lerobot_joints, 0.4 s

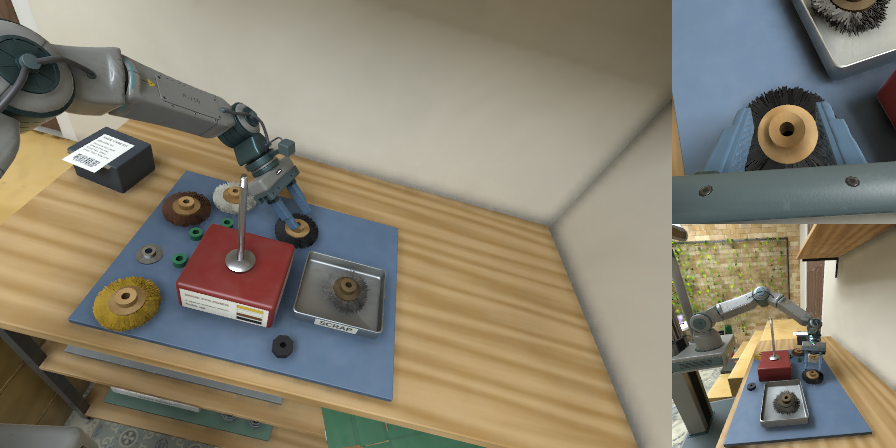R joints -2 67 -41 69 -12 57 -77, 596 -361 66, -32 -67 -67, -90 43 0, 50. Torso joints 503. Camera 51 -317 605, 70 -16 -70, -1 -98 22
{"j1.pos": -1.7, "j2.pos": 67.4, "j3.pos": -41.0, "j4.pos": 69.2, "j5.pos": -12.0, "j6.pos": 56.9, "j7.pos": -76.7, "grip.pos": 45, "t1.pos": 503.4}

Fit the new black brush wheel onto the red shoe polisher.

{"j1.pos": -1.7, "j2.pos": 68.0, "j3.pos": -40.8, "j4.pos": 69.3, "j5.pos": -12.0, "j6.pos": 56.2, "j7.pos": -76.3, "grip.pos": 45, "t1.pos": 503.4}
